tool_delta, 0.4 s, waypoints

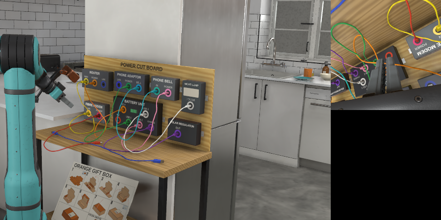R -424 386 1924, 58 67 47, -51 -16 85, 4. Camera 545, 1 20 98, 100 -4 0

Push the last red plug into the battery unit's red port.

R477414508543498532503
